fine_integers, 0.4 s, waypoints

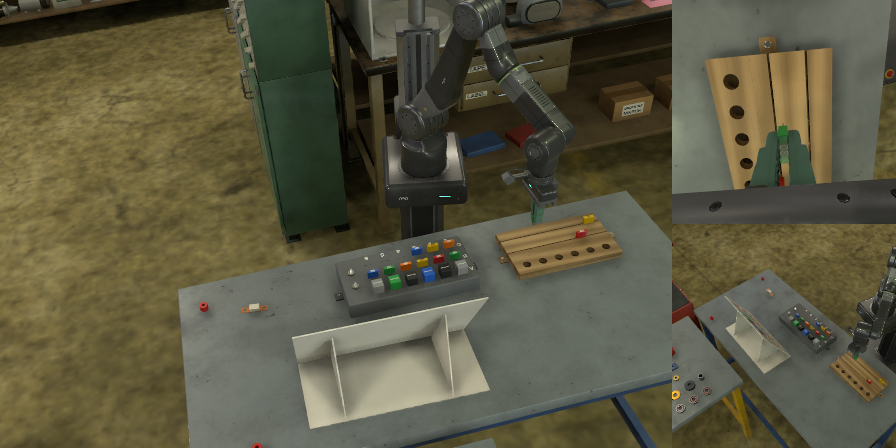R 462 274 120, 0 0 -100, -97 -24 0, 8. Base. Camera 1976 -102 1406, -76 -8 -64, -2 100 -9
46221,27362,12014,-24714,19332,35,785,0,0,0

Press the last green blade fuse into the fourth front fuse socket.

48627,12230,12023,-24723,19355,-33,0,-17,-12,-1
